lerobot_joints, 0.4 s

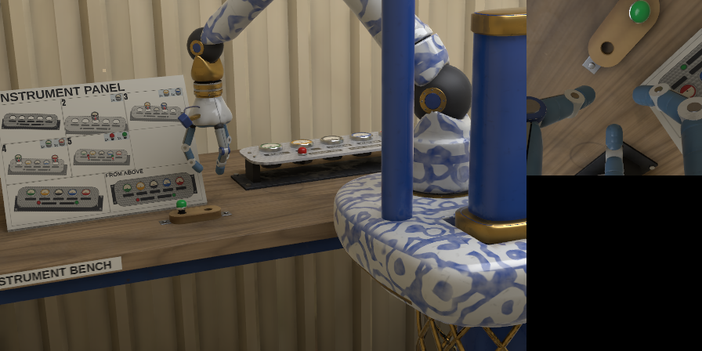R joints -44 33 1 98 -1 50 34, 403 338 100, 0 -1 -100, 98 19 0, 42, tips 0 -29 146, 25 14 147, -25 15 146. Torso joints 571. Base. Camera -1226 776 554, 91 -31 -28, -33 -94 -4
{"j1.pos": -44.3, "j2.pos": 32.8, "j3.pos": 0.7, "j4.pos": 97.8, "j5.pos": -1.0, "j6.pos": 49.7, "j7.pos": 34.4, "grip.pos": 30, "thumb_x.pos": 0.0, "thumb_y.pos": -29.1, "thumb_z.pos": 146.4, "index_x.pos": 25.0, "index_y.pos": 14.2, "index_z.pos": 146.7, "middle_x.pos": -25.2, "middle_y.pos": 14.6, "middle_z.pos": 146.4, "t1.pos": 570.9, "forward.pos": 0.0, "left.pos": 0.0, "turn_left.pos": 0.0}

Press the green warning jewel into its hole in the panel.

{"j1.pos": -51.2, "j2.pos": 38.4, "j3.pos": 2.1, "j4.pos": 91.3, "j5.pos": -2.0, "j6.pos": 49.9, "j7.pos": 39.8, "grip.pos": 30, "thumb_x.pos": 0.0, "thumb_y.pos": -29.3, "thumb_z.pos": 146.3, "index_x.pos": 24.9, "index_y.pos": 13.8, "index_z.pos": 146.7, "middle_x.pos": -25.3, "middle_y.pos": 14.7, "middle_z.pos": 146.3, "t1.pos": 571.0, "forward.pos": 0.1, "left.pos": 0.1, "turn_left.pos": 0.0}
